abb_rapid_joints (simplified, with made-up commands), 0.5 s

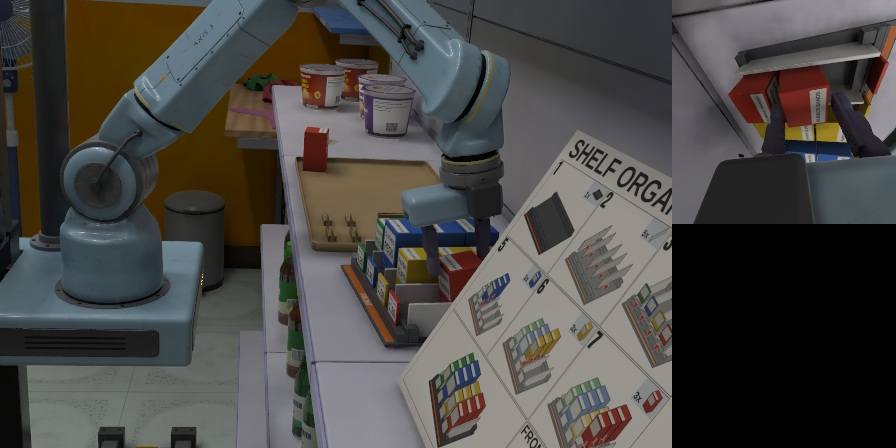R joints 9 36 -45 92 21 70 -2, 516 -322 93, 19 1 -98, -98 -10 -20, 47. Torso joints 541. Base. Camera 251 -1193 413, 11 94 -31, 99 -10 6
MoveAbsJ [8.6,36.3,-45.4,91.8,20.6,70.0,-1.9], v10, fine, tool0;
g_MoveTo 47.2;
Set_torso [541.3];
Set_base [0.0,0.0,0.0];

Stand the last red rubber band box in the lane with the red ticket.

MoveAbsJ [8.4,36.5,-45.3,90.5,19.9,71.1,-1.3], v20, fine, tool0;
g_MoveTo 49.9;
Set_base [0.0,-0.2,0.0];
